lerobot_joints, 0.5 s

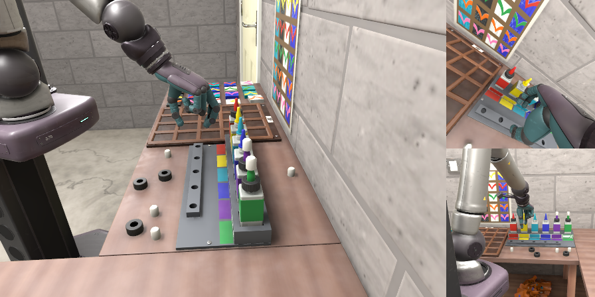R joints 21 15 24 117 19 16 -35, 512 50 110, -1 0 -100, 95 32 -1, 44, tips 15 17 124, 24 77 125, 6 76 125, -10 40 66, -21 39 60. Torso joints 595. Base. Camera 797 -510 370, -32 82 -47, 94 34 -4
{"j1.pos": 20.9, "j2.pos": 14.7, "j3.pos": 23.5, "j4.pos": 116.6, "j5.pos": 19.1, "j6.pos": 15.6, "j7.pos": -35.4, "grip.pos": 46, "thumb_x.pos": 14.8, "thumb_y.pos": 17.4, "thumb_z.pos": 123.7, "index_x.pos": 24.0, "index_y.pos": 76.6, "index_z.pos": 125.3, "middle_x.pos": 5.8, "middle_y.pos": 76.5, "middle_z.pos": 124.8, "ring_x.pos": -9.9, "ring_y.pos": 40.3, "ring_z.pos": 66.0, "little_x.pos": -21.0, "little_y.pos": 39.1, "little_z.pos": 59.6, "t1.pos": 594.7, "forward.pos": 0.0, "left.pos": 0.0, "turn_left.pos": 0.0}

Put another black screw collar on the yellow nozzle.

{"j1.pos": 49.3, "j2.pos": 26.0, "j3.pos": 44.8, "j4.pos": 115.5, "j5.pos": 28.0, "j6.pos": 25.3, "j7.pos": -78.0, "grip.pos": 46, "thumb_x.pos": 15.0, "thumb_y.pos": 17.7, "thumb_z.pos": 123.7, "index_x.pos": 24.0, "index_y.pos": 76.9, "index_z.pos": 125.3, "middle_x.pos": 5.7, "middle_y.pos": 77.3, "middle_z.pos": 124.8, "ring_x.pos": -10.0, "ring_y.pos": 40.3, "ring_z.pos": 66.2, "little_x.pos": -21.3, "little_y.pos": 39.1, "little_z.pos": 58.9, "t1.pos": 594.5, "forward.pos": 0.0, "left.pos": 0.0, "turn_left.pos": 0.0}
